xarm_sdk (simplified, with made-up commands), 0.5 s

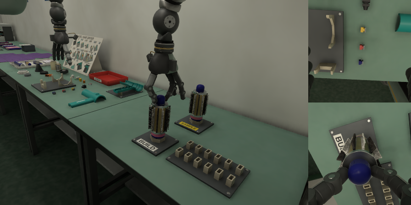R 417 -281 169, -1 1 -100, 98 -19 -1, 28, tips 0 -24 145, 23 77 145, 0 22 147, -23 78 145. L 402 437 182, 0 0 -100, 0 -100 0, 126, tips 0 76 145, 23 -74 147, 0 -74 147, -23 -74 147. Base. Camera -48 -697 404, 67 64 -38, 70 -71 4
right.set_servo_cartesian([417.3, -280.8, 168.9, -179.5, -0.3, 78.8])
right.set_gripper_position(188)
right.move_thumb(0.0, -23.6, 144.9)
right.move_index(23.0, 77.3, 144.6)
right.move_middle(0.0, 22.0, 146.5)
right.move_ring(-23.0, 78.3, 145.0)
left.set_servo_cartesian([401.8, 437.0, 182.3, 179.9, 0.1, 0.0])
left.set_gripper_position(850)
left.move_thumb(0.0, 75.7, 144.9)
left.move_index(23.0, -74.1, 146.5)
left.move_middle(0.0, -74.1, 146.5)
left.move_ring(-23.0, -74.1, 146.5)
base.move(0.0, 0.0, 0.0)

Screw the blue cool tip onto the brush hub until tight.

right.set_servo_cartesian([417.1, -280.3, 168.7, -179.9, -0.3, 127.1])
right.set_gripper_position(254)
right.move_thumb(0.0, -29.8, 145.0)
right.move_index(23.0, 80.3, 143.6)
right.move_middle(0.0, 27.8, 146.5)
right.move_ring(-23.0, 82.3, 143.9)
left.set_servo_cartesian([401.6, 437.0, 182.3, 179.9, 0.1, 0.0])
base.move(0.0, 0.1, 0.0)
